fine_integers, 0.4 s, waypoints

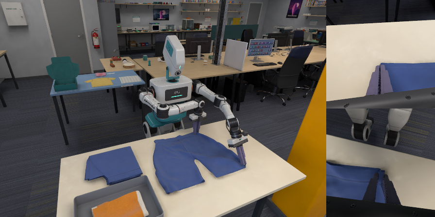R 342 79 775, 0 0 -100, -4 100 0, 18. L 764 151 786, 51 5 -86, 10 -100 0, 3. Base. Camera 1375 -700 1635, -80 38 -46, 42 91 1
34235,7936,77536,700,-31393,13,1783,76412,15067,78625,-29969,-1479,-8248,295,0,0,0

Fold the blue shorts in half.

34226,7775,77335,694,-31370,-85,819,76433,15098,78597,-29963,-1498,-8244,35,10,2,0
